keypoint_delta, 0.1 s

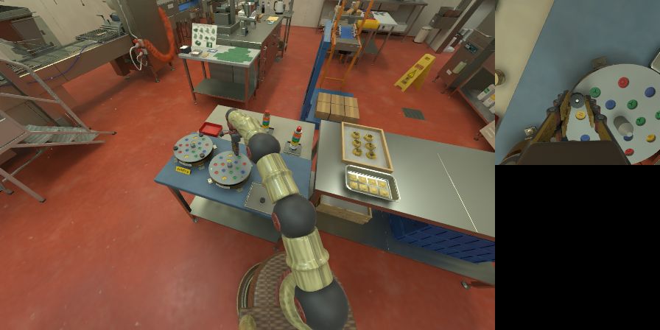R -72 817 752, 1 100 0, 24 0 -97, 30. Camera 1764, 0 79 61, 100 0 0

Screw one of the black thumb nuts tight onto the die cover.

R500500500516500492483501510
